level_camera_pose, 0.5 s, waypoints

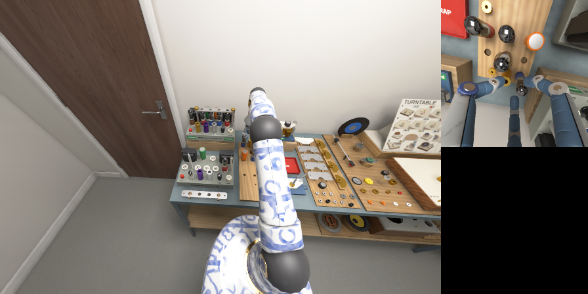R 175 603 640, 1 100 -1, -93 1 36, 37, tips 0 -27 146, 23 13 146, -23 13 146. Base. Head 3 48. Camera 1614, 0 74 67, 100 0 0
R544651410501600499407501536037t500500500i500500500m500500500 B500500500 E500500

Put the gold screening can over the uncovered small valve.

R549662417501600500405501531038
